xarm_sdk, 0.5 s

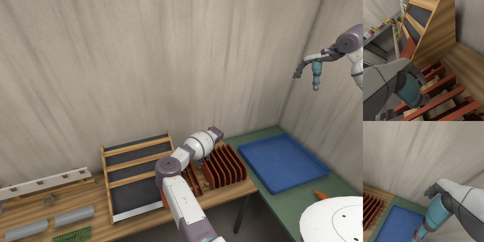R 722 -382 763, 0 0 -100, 100 0 0, 119, tips 21 -14 152, 30 130 154, 6 130 155. L 786 111 181, 3 -23 -97, 17 -96 23, 29, tips 21 -34 153, 30 -83 154, 6 -82 154. Base. Camera -31 324 1182, 79 -7 -61, -13 -99 -5
right.set_servo_cartesian([722.5, -382.0, 762.6, -180.0, 0.0, 90.1])
right.set_gripper_position(850)
right.move_thumb(21.3, -13.6, 151.9)
right.move_index(30.0, 129.6, 153.6)
right.move_middle(5.7, 130.3, 154.5)
left.set_servo_cartesian([786.1, 110.6, 180.9, 166.5, 0.3, 9.8])
left.set_gripper_position(204)
left.move_thumb(21.3, -33.7, 153.3)
left.move_index(30.0, -82.7, 154.2)
left.move_middle(6.0, -82.4, 154.3)
base.move(0.0, 0.0, 0.0)

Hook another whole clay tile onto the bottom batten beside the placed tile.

right.set_servo_cartesian([721.5, -381.4, 763.5, -180.0, 0.0, 90.1])
left.set_servo_cartesian([785.8, 110.7, 150.0, 166.3, 0.0, 9.8])
left.set_gripper_position(205)
left.move_thumb(21.2, -33.9, 153.3)
left.move_index(30.0, -82.8, 154.3)
left.move_middle(6.4, -83.1, 154.5)
